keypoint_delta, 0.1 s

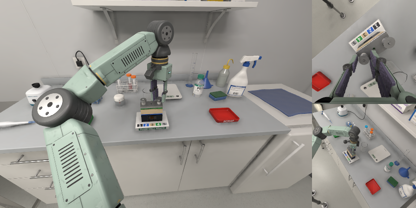R 14 271 447, 0 100 0, -85 0 53, 33. Base. Camera 420, 0 57 82, 100 0 0

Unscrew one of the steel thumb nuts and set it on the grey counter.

R500500500488500508512500493 B500500500
